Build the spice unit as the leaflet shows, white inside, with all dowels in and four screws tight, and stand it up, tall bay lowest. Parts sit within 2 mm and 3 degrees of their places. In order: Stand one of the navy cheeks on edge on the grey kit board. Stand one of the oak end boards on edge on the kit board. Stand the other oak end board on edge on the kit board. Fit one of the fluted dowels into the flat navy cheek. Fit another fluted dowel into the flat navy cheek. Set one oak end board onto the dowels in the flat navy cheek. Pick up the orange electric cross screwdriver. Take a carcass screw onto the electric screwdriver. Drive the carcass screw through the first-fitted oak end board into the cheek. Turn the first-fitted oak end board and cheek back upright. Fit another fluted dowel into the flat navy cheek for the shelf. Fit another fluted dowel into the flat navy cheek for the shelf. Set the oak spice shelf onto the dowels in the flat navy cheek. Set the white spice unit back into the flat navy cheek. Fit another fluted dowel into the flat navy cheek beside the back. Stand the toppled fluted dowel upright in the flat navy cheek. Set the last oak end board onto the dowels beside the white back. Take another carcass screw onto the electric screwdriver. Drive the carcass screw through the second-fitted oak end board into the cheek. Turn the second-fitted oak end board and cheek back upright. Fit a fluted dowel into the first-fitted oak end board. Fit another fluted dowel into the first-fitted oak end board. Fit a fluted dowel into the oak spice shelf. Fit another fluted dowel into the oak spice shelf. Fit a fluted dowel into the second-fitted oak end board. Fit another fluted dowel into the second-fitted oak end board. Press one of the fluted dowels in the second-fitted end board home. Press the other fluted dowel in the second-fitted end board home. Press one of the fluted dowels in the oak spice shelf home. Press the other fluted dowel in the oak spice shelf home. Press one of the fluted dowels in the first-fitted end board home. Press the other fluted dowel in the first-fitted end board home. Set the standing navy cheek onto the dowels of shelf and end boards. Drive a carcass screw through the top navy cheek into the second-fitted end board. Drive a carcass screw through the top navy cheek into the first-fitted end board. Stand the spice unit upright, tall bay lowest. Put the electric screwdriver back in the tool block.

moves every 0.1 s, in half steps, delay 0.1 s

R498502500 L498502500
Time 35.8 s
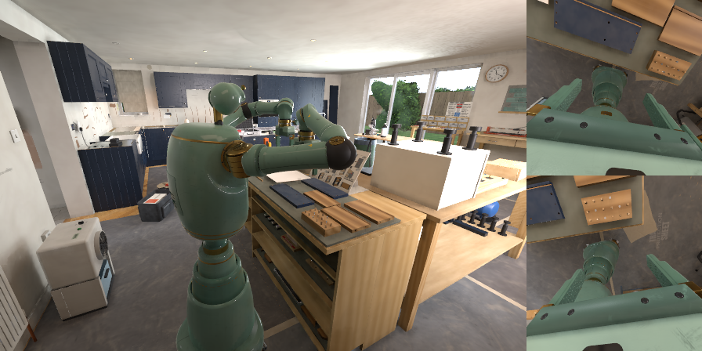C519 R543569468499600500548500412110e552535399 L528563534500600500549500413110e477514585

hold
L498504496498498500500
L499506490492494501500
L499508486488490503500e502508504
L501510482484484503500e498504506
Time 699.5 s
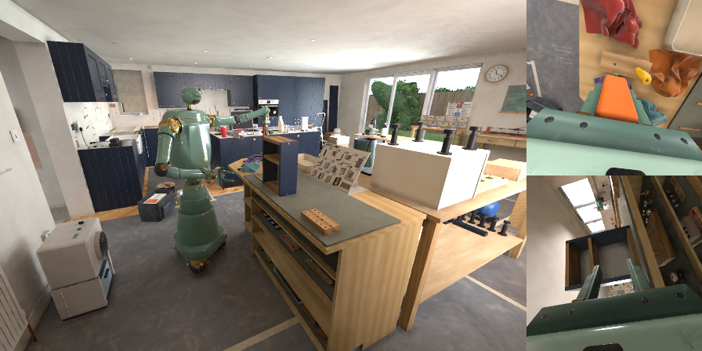C519 R450621599594501465499600500046e343600578 L508578806501600501537500407042e439543798

L508538503
L508538503500498500500
L504530500
L500522500
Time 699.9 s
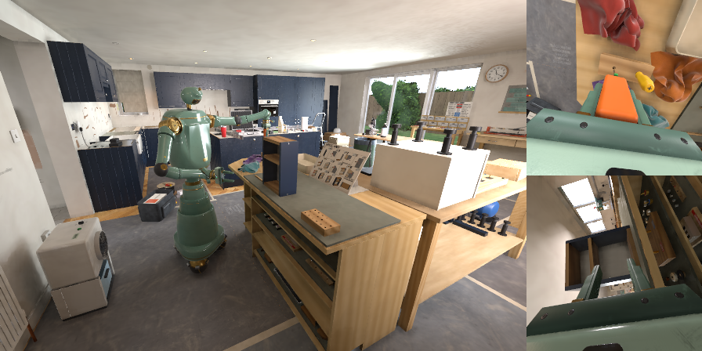C519 R450621599594501465499600500046e343600578 L510586806500600501538500407042e440546797

L500514500
hold
hold
hold
L496506500
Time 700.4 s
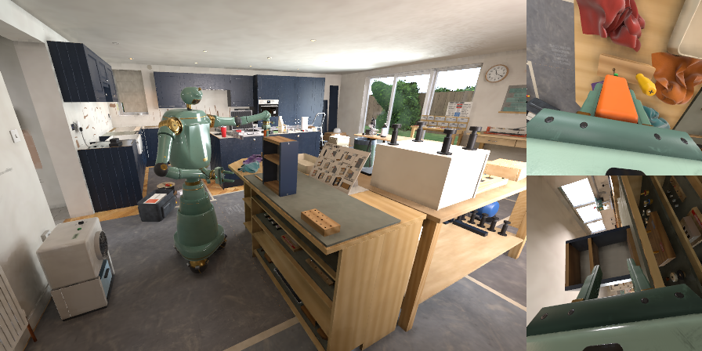C519 R450621599594501465499600500046e343600578 L511588806501600501538500407042e440547797

L496510500
L498514500
L498518500
L498520500
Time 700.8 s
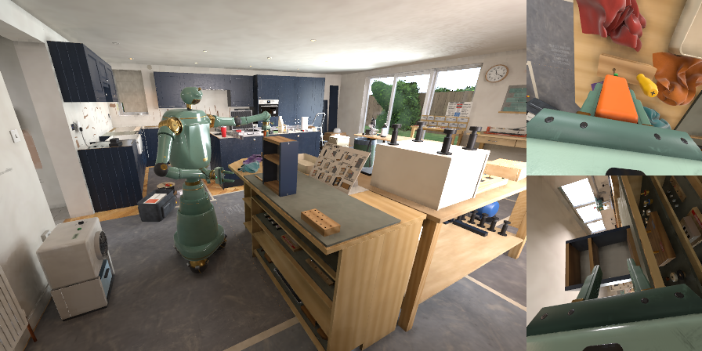C519 R450621599594501465499600500046e343600578 L510590806501600501538501407042e439548798

L498520498
L498526498
L500532500
L500536500
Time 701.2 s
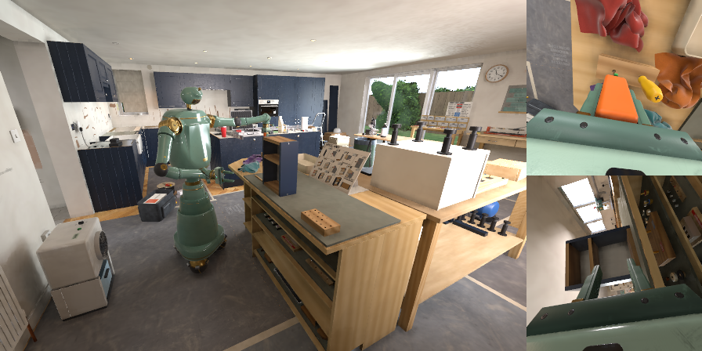C519 R450621599594501465499600500046e343600578 L510596806501600501538501407042e438549798

L498540498
L498536500
L498526500
L498514500
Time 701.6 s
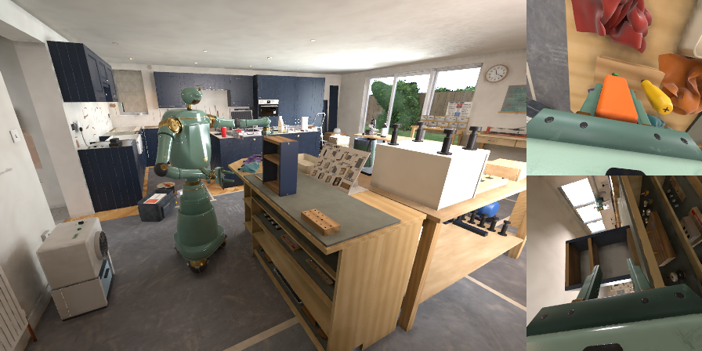C519 R450621599594501465499600500046e343600578 L510603806501600501538501407042e438552798

L498504500
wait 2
L498502500
L498504500
L498508500
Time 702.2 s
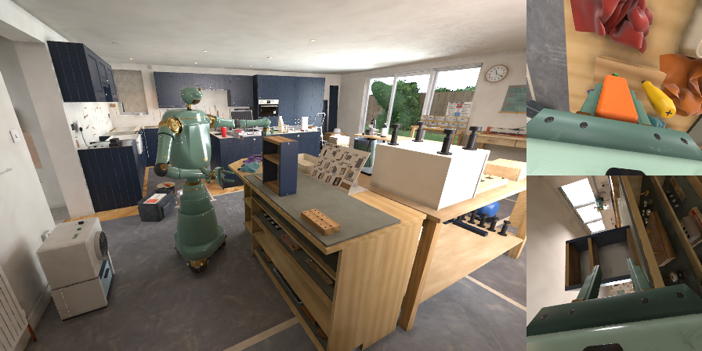C519 R450621599594501465499600500046e343600578 L510605806501600501538501407042e438553798

L498512500
L498512498
L498512498
L498510500
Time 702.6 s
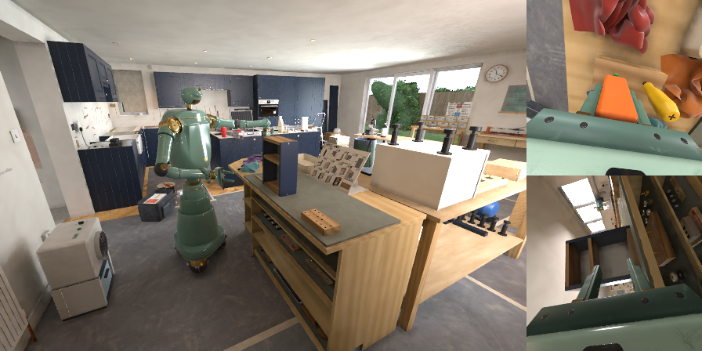C519 R450621599594501465499600500046e343600578 L510607806501600501538501407042e438553798

L498510500
R500502500 L498500500
hold
hold
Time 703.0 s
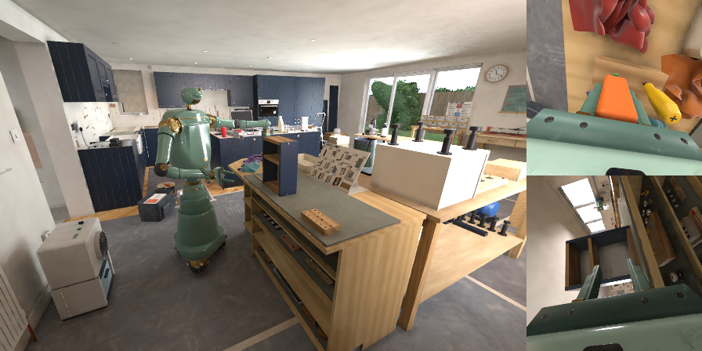C519 R450621599594501465499600500046e343600578 L510607806501600501538501407042e438554798

hold
hold
hold
L500502500500500500533
hold
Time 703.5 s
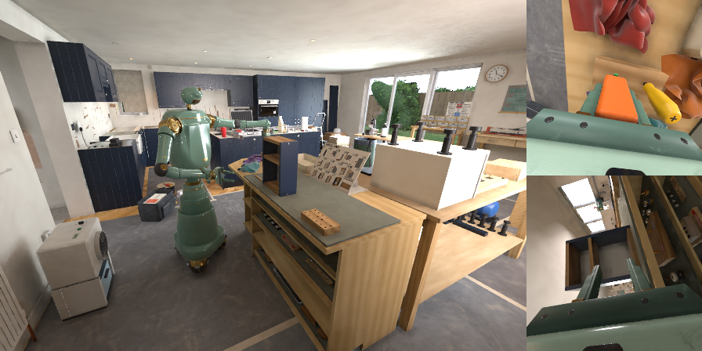C519 R450621599594501465499600500046e343600578 L510607806501600501538501407042e438554798

L498502498
hold
hold
hold
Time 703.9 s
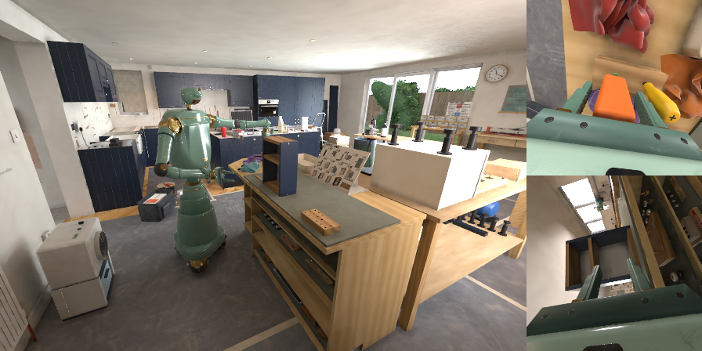C519 R450621599594501465499600500046e343600578 L510607806501600501538501407075e438554798

L500500500
L500490500
L498476500
L498456502
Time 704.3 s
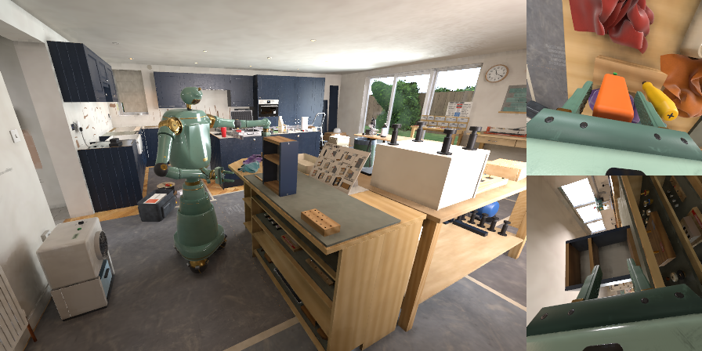C519 R450621599594501465499600500046e343600578 L510605806501600501537501407075e438553798

L498442500
L500434500
L496434498
L486432495
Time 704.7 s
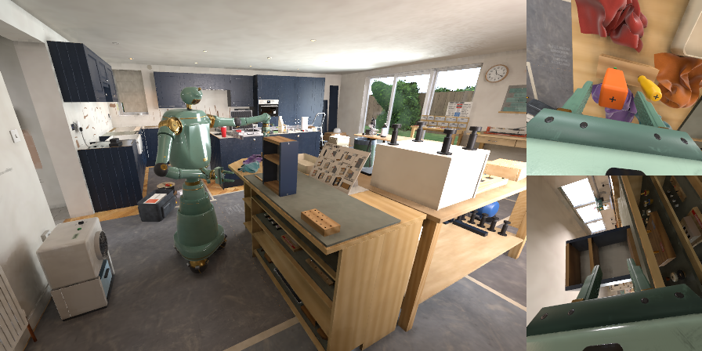C519 R450621599594501465499600500046e343600578 L510592806501600501538500407075e438549798

L477434490
L467438488
L463446483
L469462486
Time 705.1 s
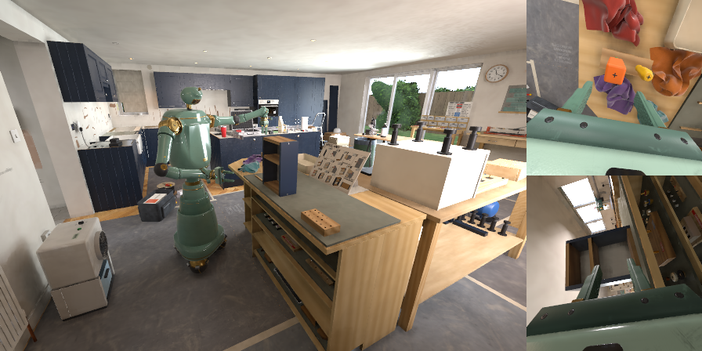C519 R450621599594501465499600500046e343600578 L505577804502600501538501407075e435544801

L479478490
L490492497
hold
hold
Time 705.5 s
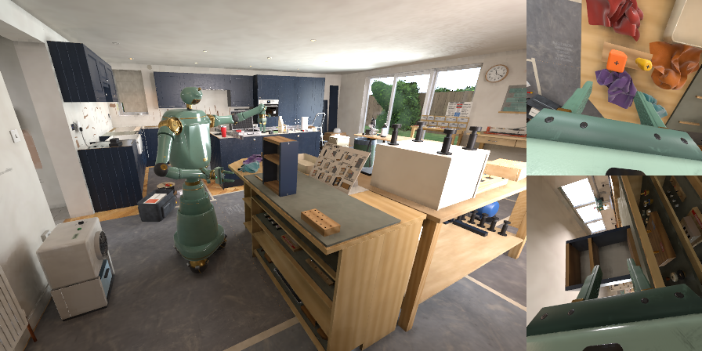C519 R450621599594501465499600500046e343600578 L501572802501600501538500407075e432542804

hold
hold
hold
hold
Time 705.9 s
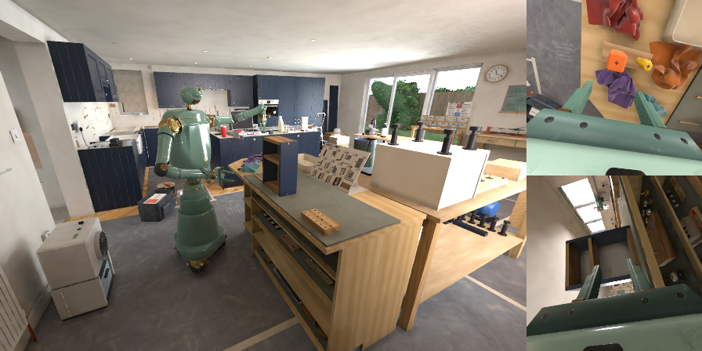C519 R450621599594501465499600500046e343600578 L501572802501600501538500407075e433542804

hold
hold
hold
hold
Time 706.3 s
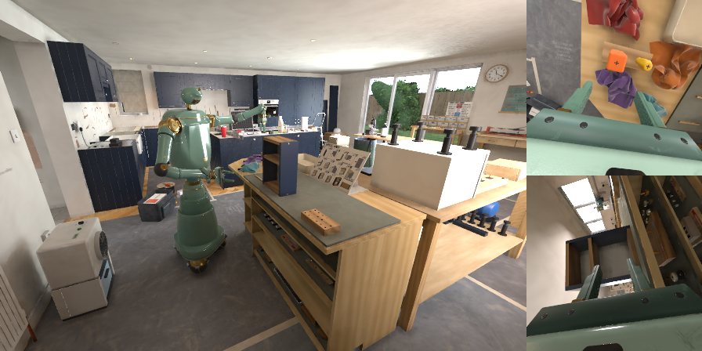C519 R450621599594501465499600500046e343600578 L501572802501600501538500407075e433542804

done
